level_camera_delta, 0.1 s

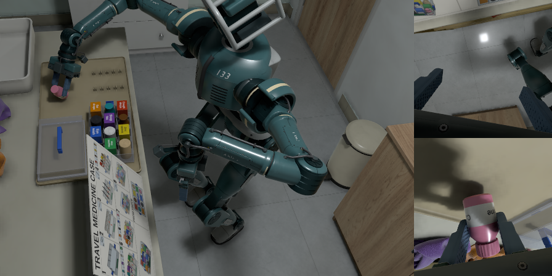R -465 1148 1129, -25 82 -52, 91 0 -42, 38. L 36 986 647, 0 100 0, 20 0 98, 110. Base. Camera 2008, 7 77 63, 100 -9 0

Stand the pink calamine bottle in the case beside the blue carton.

R504500501489500505495 B500500500
